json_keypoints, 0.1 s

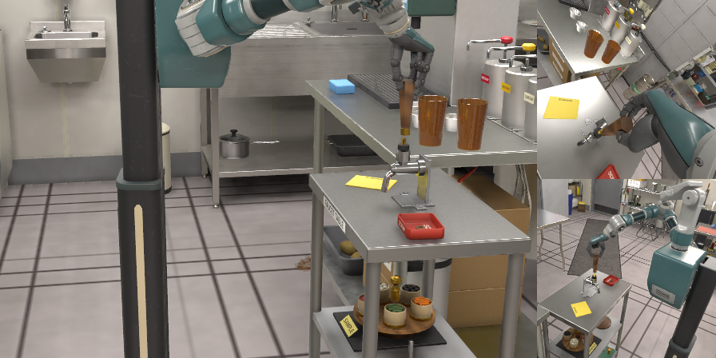R 507 -16 284, 0 -1 -100, 82 57 -1, 26, tips 15 25 124, 24 66 125, 6 67 125, -10 43 56, -22 42 51. Base. Camera 115 -1923 652, 4 95 -30, 100 -4 1
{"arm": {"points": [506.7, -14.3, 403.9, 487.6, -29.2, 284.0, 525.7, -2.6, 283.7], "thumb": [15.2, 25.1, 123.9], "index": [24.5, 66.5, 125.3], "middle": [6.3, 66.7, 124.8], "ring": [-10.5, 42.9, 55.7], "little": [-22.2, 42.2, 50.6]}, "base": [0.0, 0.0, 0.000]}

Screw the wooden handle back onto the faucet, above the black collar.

{"arm": {"points": [506.7, -14.7, 399.3, 493.2, -25.1, 279.5, 519.2, -7.0, 279.2], "thumb": [18.1, 56.9, 112.0], "index": [21.9, 49.2, 119.1], "middle": [5.5, 50.5, 118.1], "ring": [-10.7, 43.2, 55.6], "little": [-21.5, 41.3, 51.0]}, "base": [-0.1, -0.1, 0.000]}
